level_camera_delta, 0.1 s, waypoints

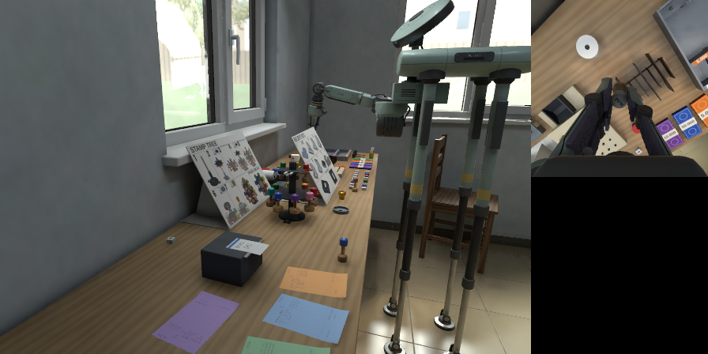R 290 224 1972, -7 99 13, 85 -1 53, 19. Base. Camera 436, 0 25 97, 100 0 0

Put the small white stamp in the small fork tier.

R496466403498499500481 B500500500
